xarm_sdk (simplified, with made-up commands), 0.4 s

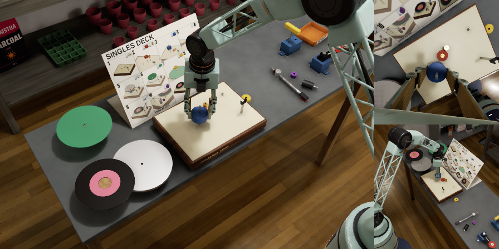R 757 193 127, 0 0 -100, -61 -79 0, 64. Camera 0 806 1207, 52 -38 -76, -58 -81 1
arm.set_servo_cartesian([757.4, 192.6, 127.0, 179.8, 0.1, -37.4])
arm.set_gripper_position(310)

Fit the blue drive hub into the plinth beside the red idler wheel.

arm.set_servo_cartesian([757.1, 192.2, 123.7, 179.9, 0.1, -37.4])
arm.set_gripper_position(292)
